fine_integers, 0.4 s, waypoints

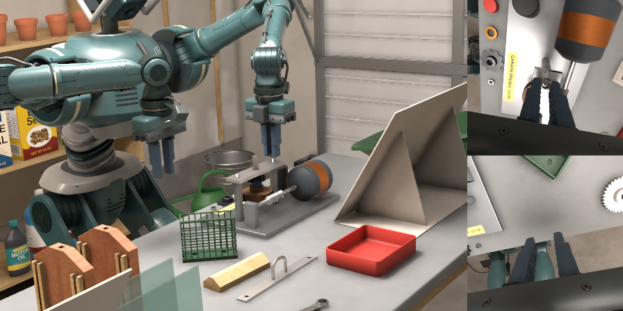R 396 -228 162, 1 0 -100, -1 -100 0, 24. L 466 59 139, 0 0 -100, 100 -3 0, 12. Base. Camera 1488 -1330 625, -61 74 -27, 78 62 -6
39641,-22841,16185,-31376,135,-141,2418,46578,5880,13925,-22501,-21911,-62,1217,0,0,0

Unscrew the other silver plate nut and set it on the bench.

39653,-22807,16209,-31376,134,-141,2418,44848,8310,14596,-24301,-19929,-84,17,-47,-4,0
